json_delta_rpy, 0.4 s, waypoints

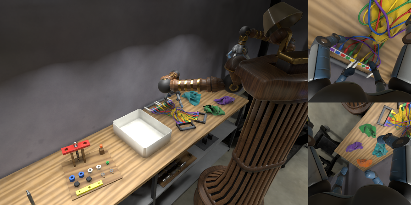R 519 -106 504, 0 0 -100, 89 46 0, 163, tips 0 -148 155, 80 0 179, 0 35 132, -80 0 179. L 661 397 103, 0 1 -100, -95 -31 -1, 163, tips 0 148 155, 69 0 181, 0 -34 132, -62 0 181. Base. Camera -903 1095 1170, 80 -26 -54, -28 -96 5

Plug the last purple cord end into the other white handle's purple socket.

{"right": {"position": {"x": -0.7, "y": 0.1, "z": 0.2}, "thumb": {"thumb_x": 0.0, "thumb_y": 0.0, "thumb_z": -0.1}, "index": {"index_x": -0.2, "index_y": -0.4, "index_z": 0.1}, "middle": {"middle_x": 0.0, "middle_y": 0.2, "middle_z": 0.2}, "ring": {"ring_x": -0.1, "ring_y": 0.1, "ring_z": 0.4}}, "left": {"position": {"x": -79.8, "y": -11.7, "z": 4.9}, "rotation": {"roll": -0.3, "pitch": 0.0, "yaw": 1.6}, "grip": 0.84, "thumb": {"thumb_x": 0.0, "thumb_y": 0.1, "thumb_z": -0.1}, "index": {"index_x": 11.0, "index_y": 0.0, "index_z": -2.0}, "middle": {"middle_x": 0.0, "middle_y": 0.5, "middle_z": 0.5}, "ring": {"ring_x": -17.8, "ring_y": 0.0, "ring_z": -2.5}}, "base": {"forward": -0.1, "left": -0.1, "turn_left": 0.0}}
